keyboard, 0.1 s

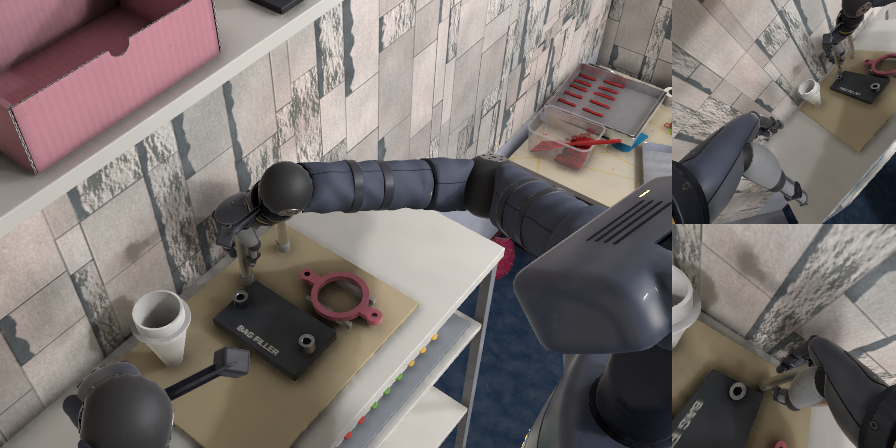R -180 952 836, 0 100 0, -75 0 66, 20, tips 15 27 125, 21 61 126, 4 64 126, -12 65 122, -27 66 109. L -229 761 419, 0 100 0, 54 0 -84, 96, tips 15 12 123, 21 -106 124, 4 -106 125, -13 -107 122, -28 -104 102. Camera 1032, -2 73 68, 100 3 0

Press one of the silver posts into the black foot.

R> x9 thumb 0 2 0 index 0 -2 0 middle 0 -2 0 ring 0 -2 0 little 0 -2 0
